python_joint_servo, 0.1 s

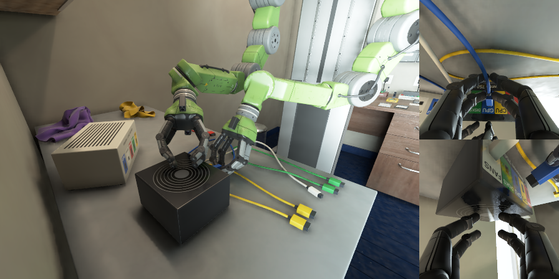R joints 0 0 32 69 61 -75 -120, 649 -56 117, 57 57 -59, -71 71 0, 32, tips 18 -23 146, 18 24 146, -18 24 146, -18 -24 147. L joints -38 -6 24 82 2 -84 -28, 528 -42 40, 60 -2 -80, 4 100 0, 0, tips 19 8 146, 18 -8 146, -18 -11 143, -18 12 143. Torso joints 748. Base. Camera 872 231 325, -67 -62 -41, -68 74 -2
right.servo_j([0.003, 0.004, 0.551, 1.206, 1.059, -1.302, -2.100])
right.gripper.move(0.032)
right.move_thumb(0.018, -0.023, 0.146)
right.move_index(0.018, 0.024, 0.146)
right.move_middle(-0.018, 0.024, 0.146)
right.move_ring(-0.018, -0.024, 0.147)
left.servo_j([-0.664, -0.096, 0.422, 1.431, 0.037, -1.459, -0.490])
left.gripper.move(0.000)
left.move_thumb(0.019, 0.008, 0.146)
left.move_index(0.018, -0.008, 0.146)
left.move_middle(-0.018, -0.011, 0.143)
left.move_ring(-0.018, 0.012, 0.143)
torso.move(0.748)
base.move(0.000, 0.000, 0.000)

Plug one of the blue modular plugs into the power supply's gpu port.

right.servo_j([0.000, 0.012, 0.532, 1.188, 1.047, -1.286, -2.120])
right.gripper.move(0.033)
right.move_thumb(0.018, -0.025, 0.147)
right.move_index(0.018, 0.024, 0.147)
right.move_ring(-0.018, -0.024, 0.146)
left.servo_j([-0.662, -0.085, 0.417, 1.418, 0.035, -1.453, -0.492])
left.move_index(0.018, -0.008, 0.147)
left.move_middle(-0.018, 0.005, 0.135)
left.move_ring(-0.018, -0.005, 0.135)
